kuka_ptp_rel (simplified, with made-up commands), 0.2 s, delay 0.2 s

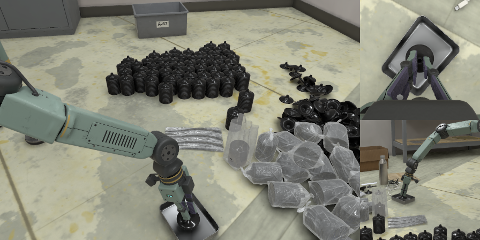R joints 33 84 -128 81 -109 41 -120, 821 25 58, 29 2 -96, 5 -100 0, 11. Torso joints 156. Camera 961 -375 730, -29 73 -62, 93 38 0

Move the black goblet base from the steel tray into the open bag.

PTP_REL {A1 0.31, A2 2.65, A3 1.55, A4 5.74, A5 -8.23, A6 -0.40, A7 7.45}
GRIP(9.0)
